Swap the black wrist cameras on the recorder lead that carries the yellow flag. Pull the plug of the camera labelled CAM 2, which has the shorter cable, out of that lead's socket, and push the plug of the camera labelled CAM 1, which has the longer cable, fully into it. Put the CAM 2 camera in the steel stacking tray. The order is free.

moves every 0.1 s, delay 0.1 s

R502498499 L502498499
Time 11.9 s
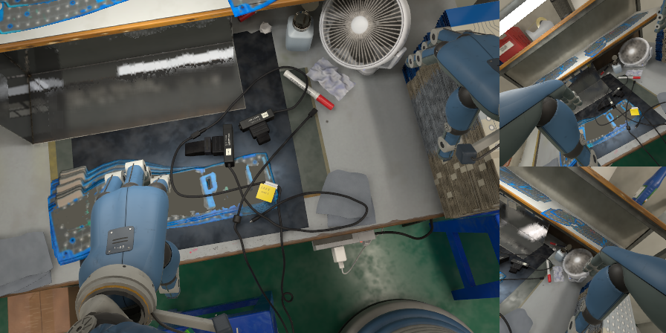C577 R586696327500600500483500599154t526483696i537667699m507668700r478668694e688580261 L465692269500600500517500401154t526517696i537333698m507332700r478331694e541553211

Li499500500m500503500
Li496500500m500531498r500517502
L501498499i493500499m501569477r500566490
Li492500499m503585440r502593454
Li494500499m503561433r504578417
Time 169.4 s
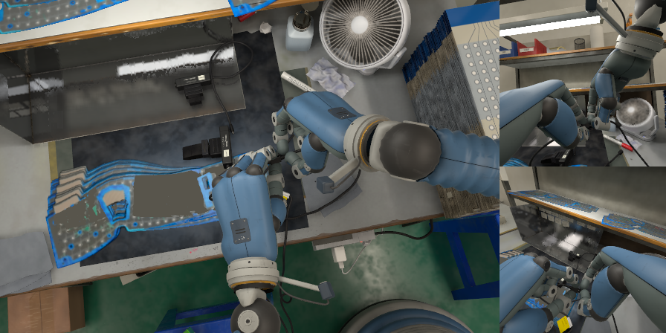C577 R520722310473594479466511593000t527562677i534587680m511572600r481570589e658658262 L512720306527568568543555428000t525442697i531411699m511428601r482432590e460692137

Rt500495500i498506500
Rt501488500i498512499m500499508r501498507
Rt502489500i498512499m500499509r501495510 Lt509471489i505529487
Rm500500509r500499510
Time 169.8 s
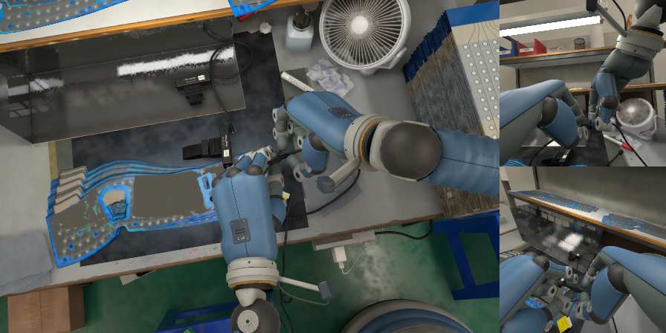C577 R520722310473594479466511593006t527552677i532597679m511571605r481568593e659658262 L512720306527568568543555428000t525442697i531411699m511428601r482432590e460692137

Rt502497499m500500510r500499508
Ri500501499m500500509r500499507
Ri500500499m499499507
Rt500501500r500499503
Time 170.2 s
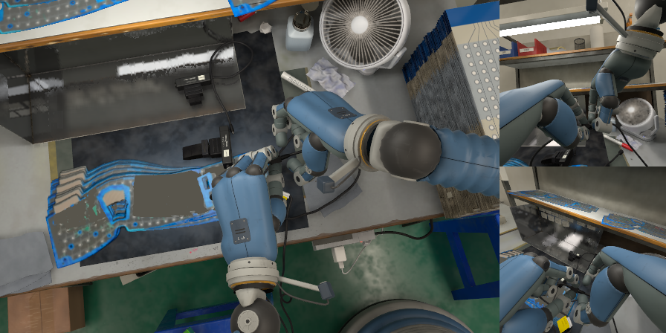C577 R520722310473594479466511593014t529547676i531603679m511571617r482565605e659658262 L512720306527568568543555428000t526442697i533411700m511428601r482432590e460692137

hold
R502496499m500500501
R506488501
R511479503 Lt510471490
R518471505
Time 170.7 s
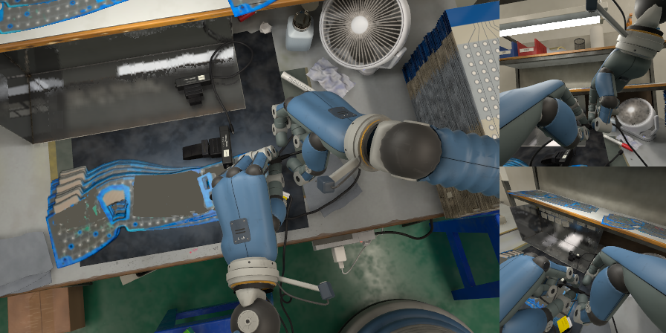C577 R520721310473594479466511593012t529548676i531603678m510570619r482565606e659658262 L512720306527568568543555428000t526442697i533411700m511428601r482432590e460692137

R525472504501499501500 L499498500
R535483499501498503500 L492498504499497498500
R545496494502497505500 L482498511498494496500
R554507490502496506500 L472497519496491493500e500515518
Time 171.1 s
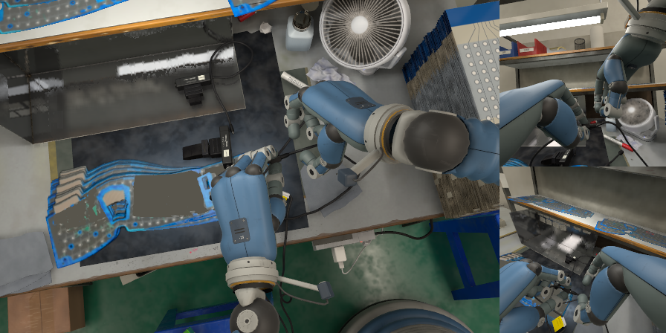C577 R527713312472594480465509593012t529548676i531603678m510570619r482565606e667653265 L511720306527568568543555428000t527442697i533411700m511428601r482432590e460692137

R558511489502496507500 L463496526494488492500e500514526
R556512488501495506500 L458495530493487490500e501512533
R552511489500496505500 L454494532492485490500e501511536
R542509490499496503500 L453497533492484489500e502507540
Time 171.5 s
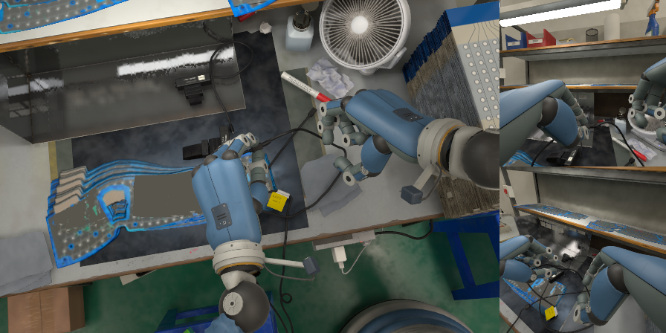C577 R545716309464592484462501592012t529548676i531603678m510570619r482565606e693651273 L501720313526570567555547431000t527442697i533411700m511428601r482432590e460696143

R532508493499497501500 L455502530492485490500e503504540
R519505495 L458508528492487492500e503503536
L461515526492491494500
L466523523492496497500t510471489
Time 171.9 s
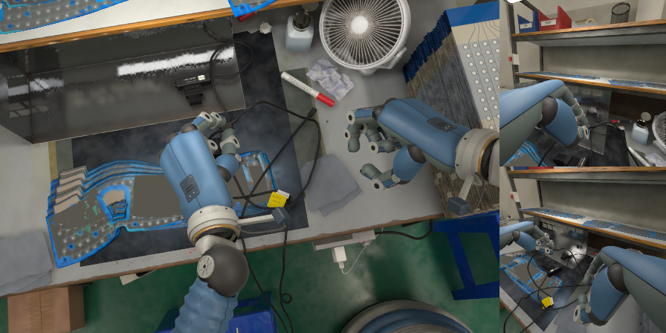C577 R557719306461591484459498591012t529548676i531603678m510570619r482565606e708652276 L484721325525574563572529437000t527442697i533411700m511428601r482432590e461697157

L469529521492500499500
L474534518492503500500
L476537517492503500500
R502498499 L478539515492504501500
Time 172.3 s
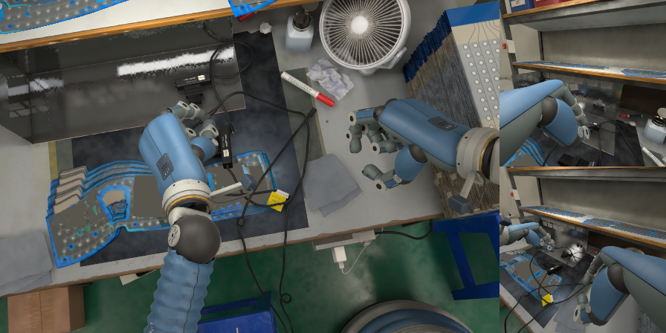C577 R557719306462591482458500591012t529548676i531603678m510570619r482565606e708652276 L475731332527579555572521434000t528442697i533411700m511428601r482432590e462698164

R502498499500500501500 L479540514492503501500
L482537512493503501500e508513525
L486534509494502501500e508513523
L490531506496502502500e507513518
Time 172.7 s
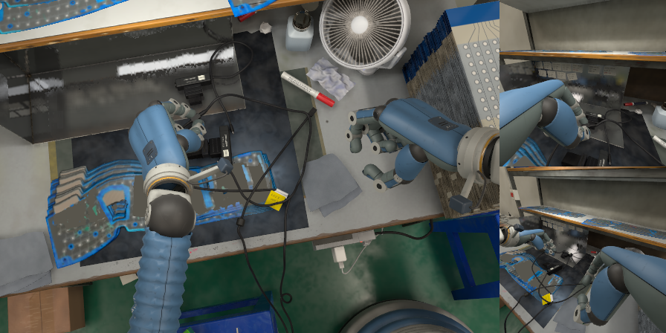C577 R557719306462591483458500591012t529548676i531603678m510570619r482565606e708652276 L468744337531584545568514428000t528442697i533411700m511428601r482432590e464700171

L493529503497501503500e507514515
L495527501498501503500e506513512
L498526500498501503500
L498525500
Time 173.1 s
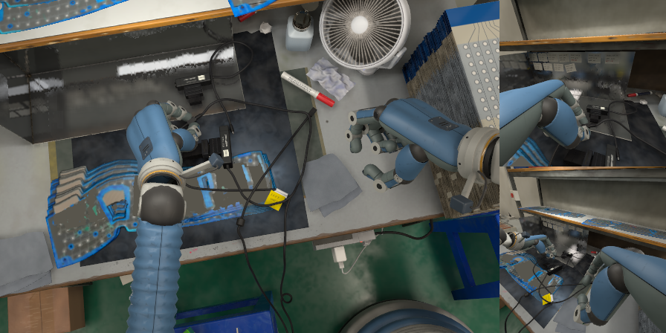C577 R557719306461591482458500591012t529548676i531603678m510570619r482565606e709652276 L465755338531586540566511425000t529442697i533411700m511428601r482432590e466704175

R501499499 L499521500499501502500
L499513499499500502500
L500505499
hold
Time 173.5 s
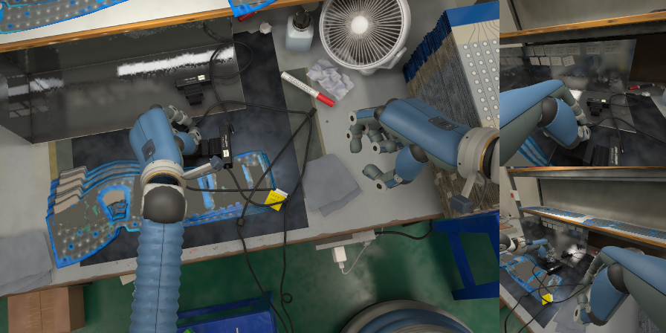C577 R557719306461591482458500591012t529548676i531603678m510570619r482565606e708652276 L463763339529588538564511424000t529443697i533411700m511428601r482432590e466706177

hold
hold
Rt506502502i500504502m500500502
Rt540521502i497532511m499504527r500499510
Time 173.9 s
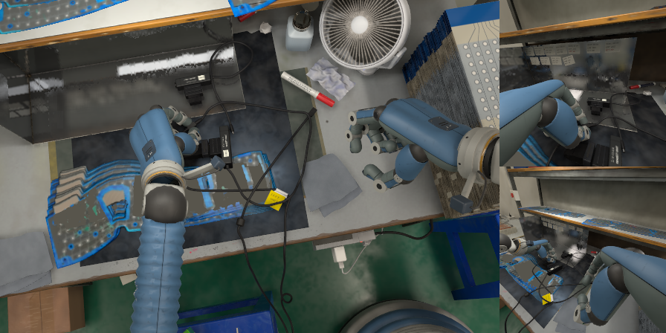C577 R557719306461591482458500591012t529548676i531603678m510570619r482565606e708652276 L463763339529588538565511425000t529443697i533411700m511428601r482432590e466706177

Rt568549490i503583505m496543570r497514553
Rt569574467i510601486m495625569r492579583
Rt535584449i512586465m499666510r488649547
Rt494572450i513544471r491647491
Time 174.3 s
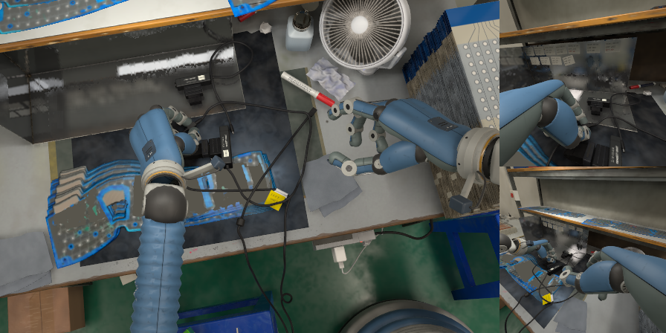C577 R557719306461590482458500591052t613623649i539711671m505690698r473644693e708652276 L463763339529588538565511425000t530443697i533411700m511428601r482432590e466706177

Rt482542470i508518483
Rt487516489i503499502m500508493r500522483
Rt497489510i491464530m499473519r501491508
Rt492465521i485413548m499388531r503429533
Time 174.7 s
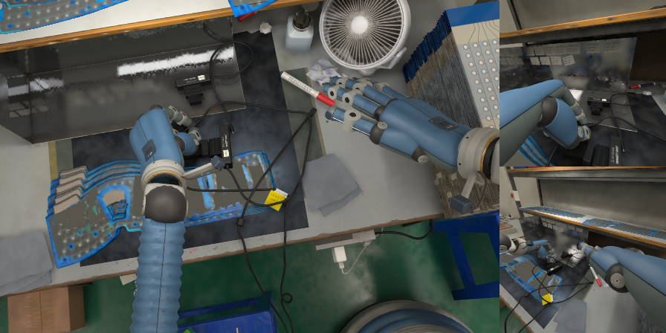C577 R557719306461590483458500591044t597663619i545725659m508740667r470727660e709652276 L463763339529588538565511425000t529442697i533411700m511428601r482432590e466706177

Rt472445520i487372536m502342479r509362504
Rt443437504i496394512m504372435r511362443
Rt433438497i502438496m504445433r508418416
Rt435438494i501482496m502489470
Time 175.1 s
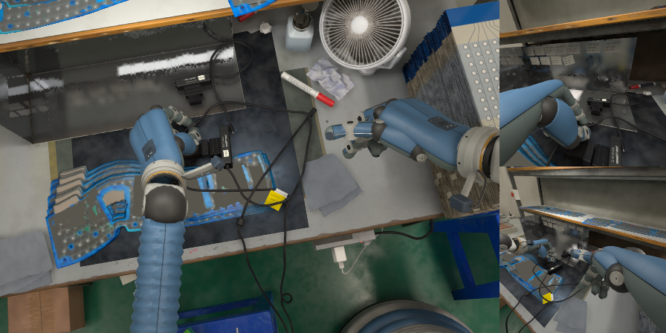C577 R557719306462591482458500591000t598633644i531590702m510572633r481567626e708652276 L463763339529588538565511425000t529442697i533411700m511428601r482432590e466706177

Rt441439486i499496499m500497489
Rt447442485i499498499m500500493r500499496
R499502501501500498500t446439483i499495499 Lt504485495i501515494
R495509506503500495500t449442484i498495499 Lt499500500i500501500
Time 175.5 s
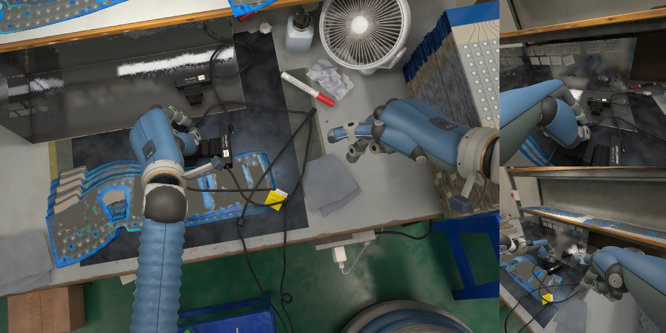C577 R557719306462591482458500591000t595632646i530589702m510570620r482564607e708652276 L463763339529588538565511425000t529443697i533411700m511428601r482432590e466706177

R489519512505500490500t449441484i498495499 L501494499t500502500i500499500
R483529517507500486500t474435473i497498499 L499485499t500503500i500498500
R479536521509500482500t486452490i497497499 L496476498t501504500i500497499
R477540524510500480500t487473497i494510503e423514486 L494467497t500504500i499494500m500501504r500502504
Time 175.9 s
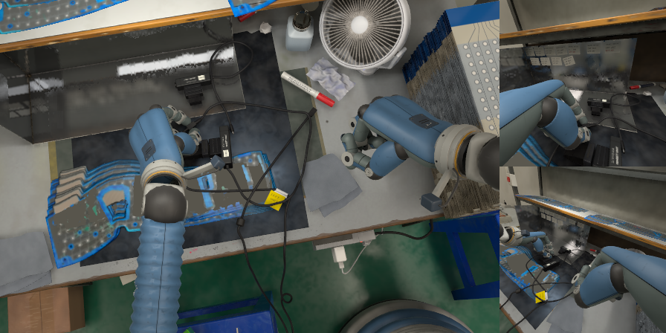C577 R553726311473595486457501591000t558598633i535561692m510570620r482564607e700652275 L463762339529588538565511425001t529446697i532409700m511428601r482432590e466705177

R476541525511501480500t487474500i493513504 L492465493t499504500i498494500m500501509r500502508
R477542524512501480500t488475499i492516505 L490465489t498501500i498495500m500500509r500502508
R480539521511501484500t488474501i492519507 L487464483i498498500m499500510r500501509e497493493
R484535516509500489500t488474500i490524509 L483463476t498500500m500500503r500501508
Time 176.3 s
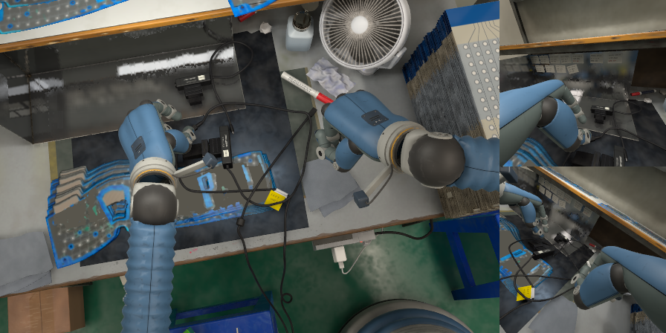C577 R546743321500600496458503590000t558597633i538547683m510570620r482564607e669658268 L459750336528588538565512425008t528449697i530402700m511429612r482434600e465700174

R489530512507500494500t488473502i490525509 L481464472m500500504r500501506
R494526509t488474501 L480465471i499500500m500500504r500501503
R497520506t488473503 L482469475m500500504
R499511503t488473501i489528513 L486475480m500500503r500500501
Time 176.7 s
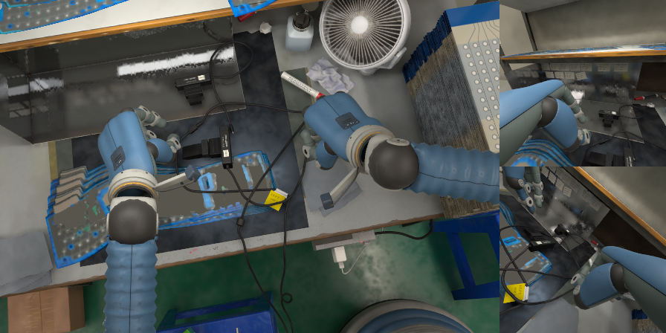C577 R543753325506600501458502591000t558597633i539542677m510570620r482564607e660664265 L452738327528588539565512425008t527449697i529401700m511430617r482436606e462696166

Rt488473503i489531515 L491484486m500500503
Rt488473502i489529514 L496490492
Rt487473504i488533516
Rt487473502i489530515
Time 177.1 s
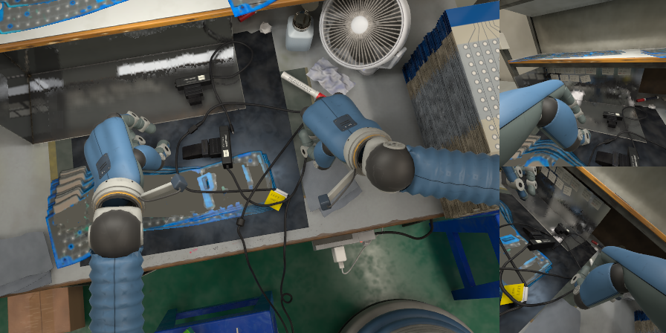C577 R542754325505600502458500591000t558597633i540540674m510570620r482564607e660665265 L450735324529588538565512425008t527449697i529401700m511430620r482435606e462694163

Rt487473504i488533517
Rt487473502i489531516
Rt488473505i488535517
Rt486473516i487546521
Rt486466540i484572526
Rt485434566i482601524 L501498499
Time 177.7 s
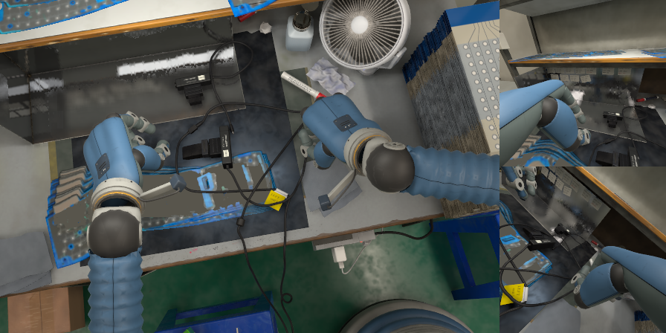C577 R542754325505600502458500591000t558599634i539543675m510570620r482564607e660665265 L450735324529588538565511425008t527449697i529401700m511430620r482435606e462694163

Rt483391561i483615513
Rt481414521i493563493
Rt485448497i500528494
Rt490479495i503507499
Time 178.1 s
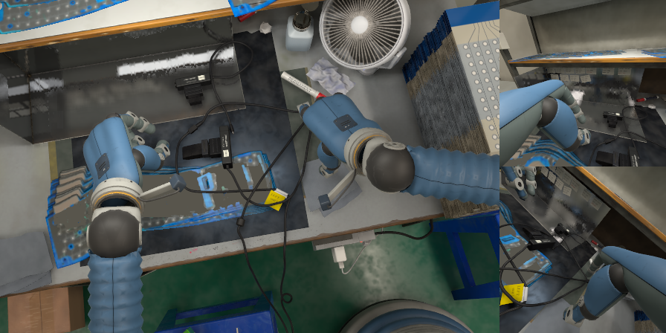C577 R542754325505600502458500591086t539503700i522661696m510570620r482564607e660665265 L449735324529588538565511425008t527449697i529401700m511430620r482435606e462694163

Rt496493497
Rt498497501i502499502
Rt498500499i501499502
Rt499500500
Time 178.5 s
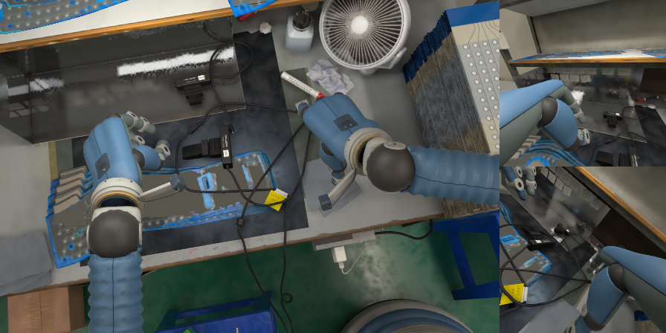C577 R542754325505600502458500591112t528482696i525668695m510570620r482564607e660665265 L449735324529588538565511425008t527449697i529401700m511430620r482435606e462694163

Rt499500500i501499501
hold
hold
Rt500500501
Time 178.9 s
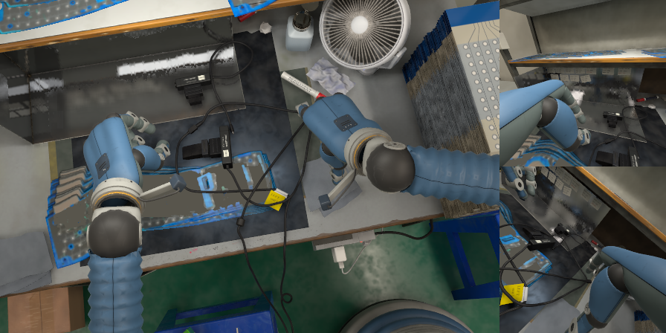C577 R542754325505600502458500591111t527482695i526667696m510570620r482564607e660665265 L450735324529588538565511425008t527449697i529401700m511430620r482435606e462694163

Ri501500501
hold
hold
Rt499500500
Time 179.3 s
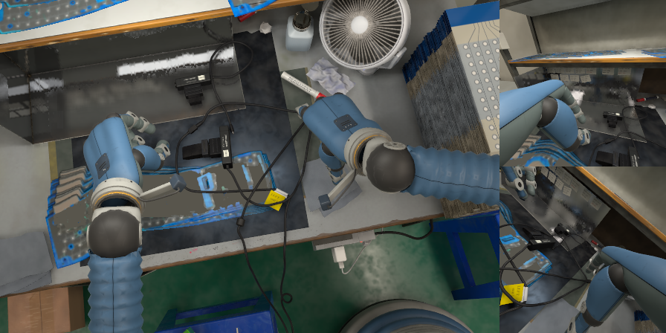C577 R542754325505600502458500591111t527482696i527668697m510570620r482564607e660665265 L450735324529588538565511425008t527449697i529401700m511430620r482435606e462694163

hold
hold
R506498489498501500500
R511497477496501500500
R516496463494501501500
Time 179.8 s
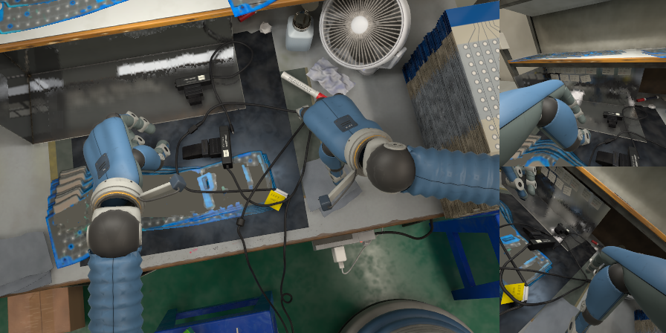C577 R543754324505600501458501591111t526482696i527667697m510570620r482564607e660664265 L449735324529588538565511425008t527449697i529401700m511430620r482435606e462694163

R519495456493500500500 L502497499
R519498457492500500500
R517502462492500499500
R512510473
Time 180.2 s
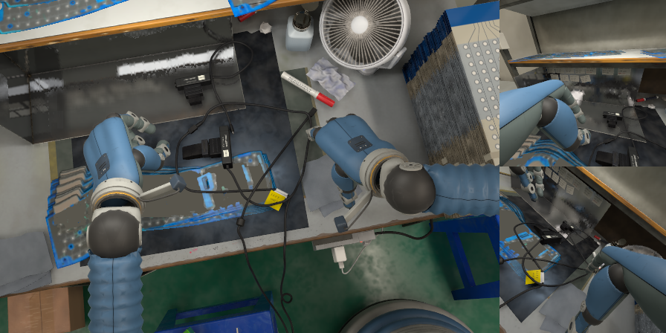C577 R548753310503600495459506591111t526482696i527667697m510570620r482564607e668659268 L450735324529588538565511425008t527449697i529401700m511430620r482435606e462694163

R508515483
R504513492
R502507496
hold
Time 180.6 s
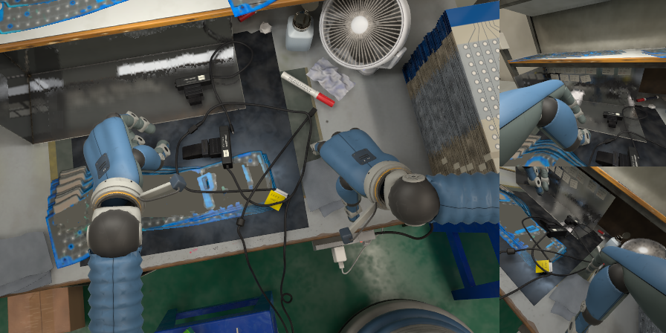C577 R551758305504600491459509591111t526482696i527667697m510570620r482564607e671660269 L450735324529588538565511425008t527449697i529401700m511430620r482435606e462694164

hold
hold
hold
R501503499
R501508499
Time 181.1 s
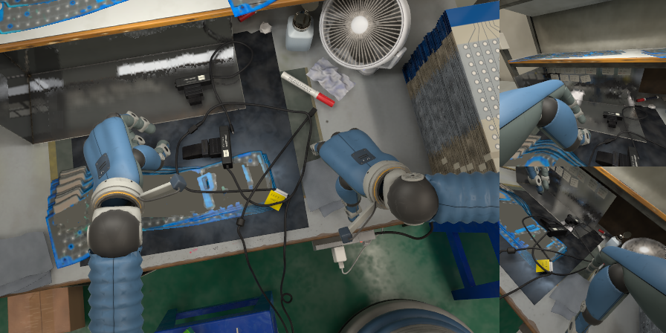C577 R551758304504599491459510591111t526482696i527667697m510570620r482564607e670660269 L450735324529588538565511425008t527449697i529401700m511430620r482435606e462694164

R502512499
R503511498
R508507495
R512502492
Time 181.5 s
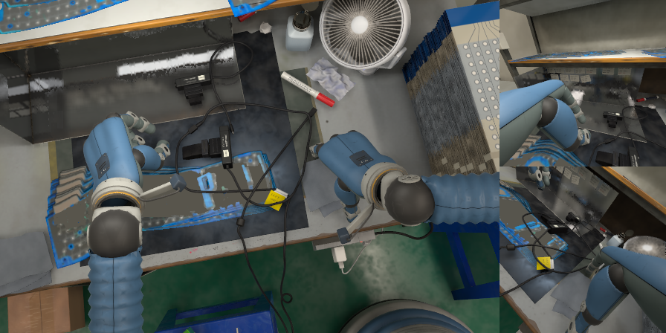C577 R551763304505599491459510590111t526482696i527667697m510570620r482564607e670662269 L450735324529588538565511425008t527449697i529401700m511430620r482435606e462694164

R516499490e511505505
R518498489e511503505
R518498489499500500500
R518499489
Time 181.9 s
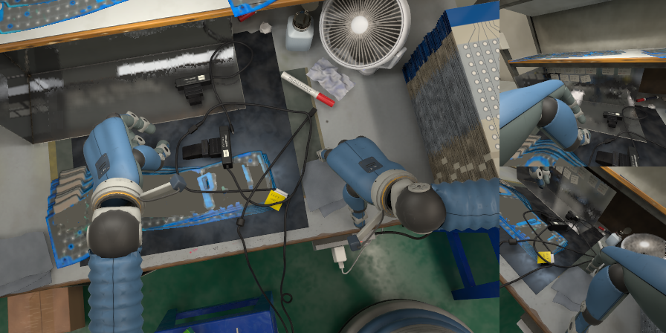C577 R556763301504600492459509591111t526482696i527667697m510570620r482564607e675661271 L450735324529588538565511425008t527449697i529401700m511430620r482435606e462694163

R517498490
R518499489
R517499489
R518498489
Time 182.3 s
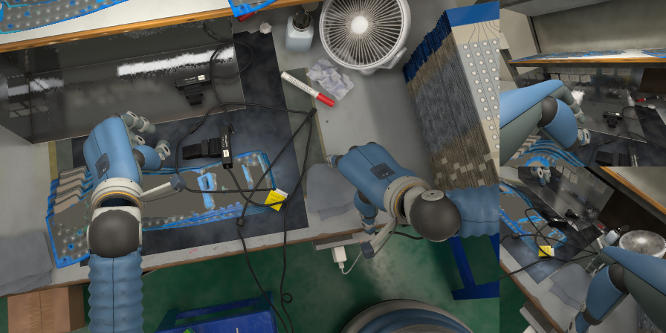C577 R561763298503600491459509591111t526482696i527667697m510570620r482564607e680659272 L450735324529588538565511425008t527449697i529401700m511430620r482435606e462694164

R517498489
R516496491
R510493497
R504487502
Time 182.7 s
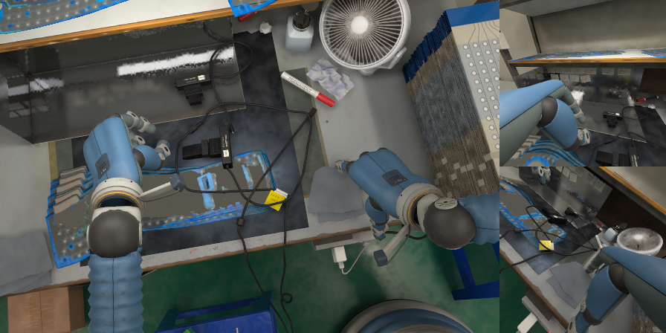C577 R566762295503600491459509591111t526482696i527667697m510570620r482564607e684657273 L450735324529588538565511425008t527449697i529401700m511430620r482435606e462694164

R501479505
R502471503
R506459500
R510449499
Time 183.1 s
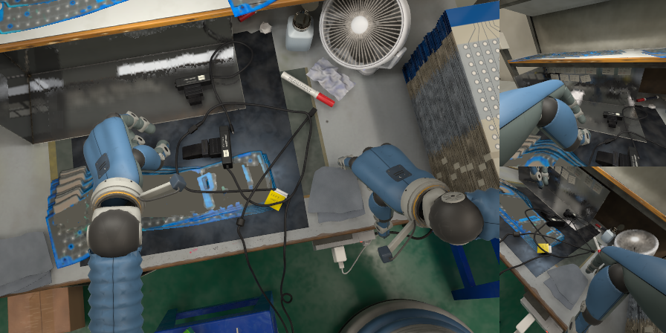C577 R567756296504599490459510590111t526482696i527667697m510570620r482564607e686654273 L450735324529588538565511425008t527449697i529401700m511430620r482435606e462694164

R512442498
R511439497e511477494
R511441497e509480494
R510445497
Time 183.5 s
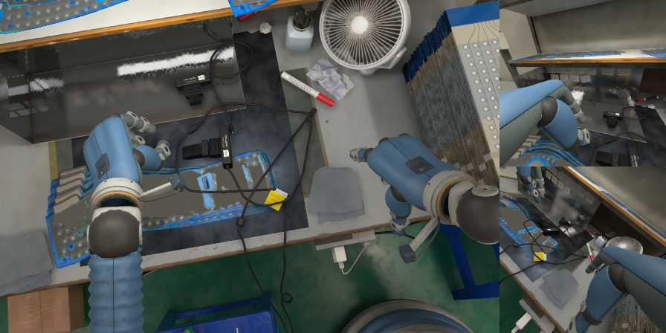C577 R570738295503600491459510591111t526482696i527667697m510570620r482564607e691644271 L450735324529588538565511425008t527449697i529401700m511430620r482435606e462694164

R509455498
R507466498
R505480498
hold
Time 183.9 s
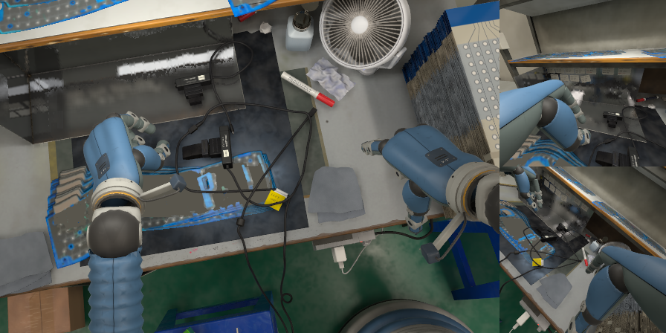C577 R573723295504599491459510590111t526482696i527667697m510570620r482564607e695638268 L450735324529588538565511425008t527449697i529401700m511430620r482435606e462694164

hold
hold
hold
R501498499
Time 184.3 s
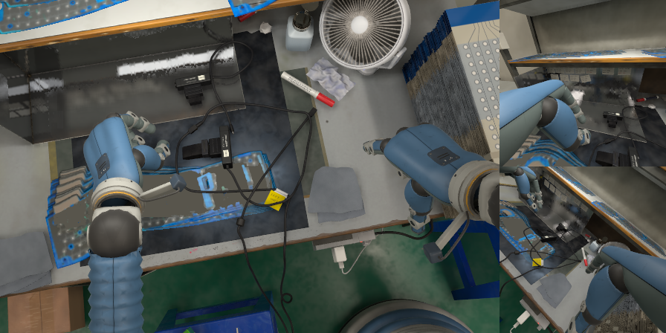C577 R573722295504599490459511590111t526482696i527667697m510570620r482564607e696637268 L450735324529588538565511425008t527449697i529401700m511430620r482435606e462694164

hold
hold
hold
hold
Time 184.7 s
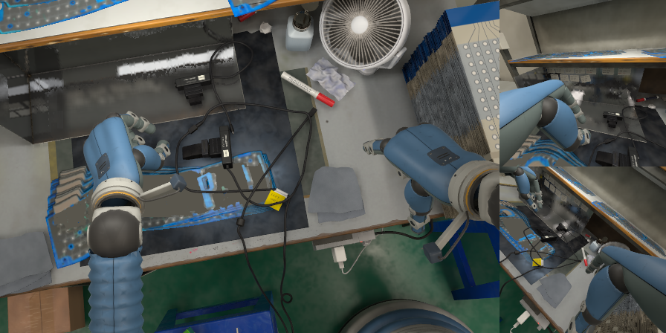C577 R573722295504599490459511590111t526482696i527667697m510570620r482564607e696637268 L450735324529588538565511425008t527449697i529401700m511430620r482435606e462694164

hold
hold
hold
hold
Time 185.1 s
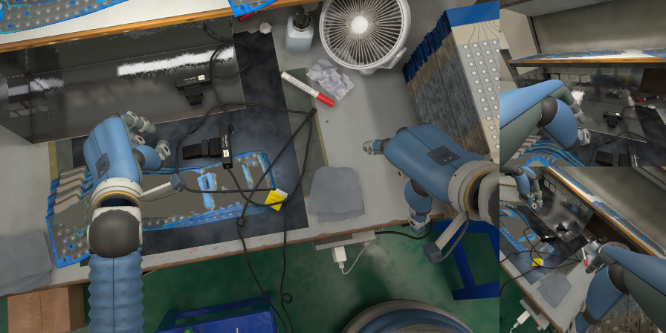C577 R573722295504599490459511590111t526482696i527667697m510570620r482564607e696637268 L450735324529588538565511425008t527449697i529401700m511430620r482435606e462694164

done
